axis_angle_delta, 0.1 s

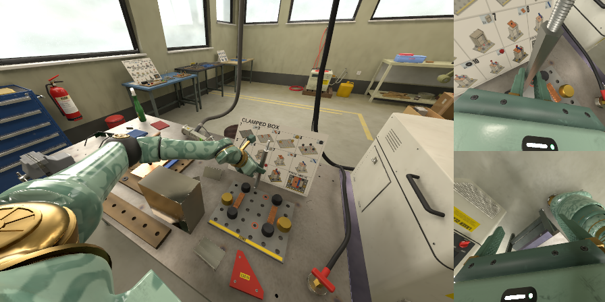R 267 -480 251, -1 0 -100, -91 42 1, 110. L 610 181 169, 62 -45 -65, -59 -81 1, 19. Base. Head 33 37. Camera 151 48 607, 67 44 -60, 55 -84 0

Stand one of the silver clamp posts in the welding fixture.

right position: -0.1 0.0 0.0
left position: 1.4 -3.1 -1.8; rotation: -0.48 -0.69 -0.55 6.4; gripper: 0.9
